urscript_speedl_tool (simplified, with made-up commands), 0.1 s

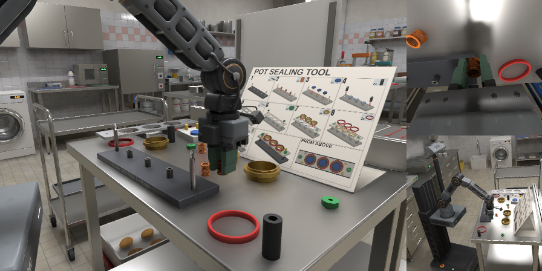R 39 208 564, 0 100 -1, 72 0 -69, 23. Base. Camera 273, 0 24 97, 100 1 0

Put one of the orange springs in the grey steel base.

speedl(in_tool([-0.067, -0.197, -0.045, -0.02, 0.00, -0.39]), a=5)
rq_move(220)
set_base([0.000, 0.000, 0.00])
